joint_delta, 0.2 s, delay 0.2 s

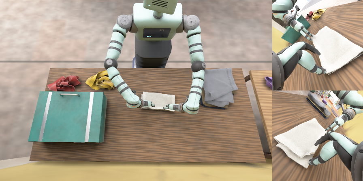R joints 86 37 -70 57 138 -76 -36, 608 -65 61, -8 0 -100, 5 100 0, 56, tips 7 3 104, 18 59 105, 4 83 105. L joints 79 28 -38 39 125 -105 -39, 630 112 60, -9 0 -100, 5 100 0, 56, tips 6 -3 104, 17 -60 105, 4 -83 106. Torso joints 181. Base. Camera 871 -132 1135, -33 -1 -94, -1 100 -1

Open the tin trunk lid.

R508516505528478520503499t499501499i500500500m500500500 L495518503546486517507500t500500500i500500500m500500500 B500500500
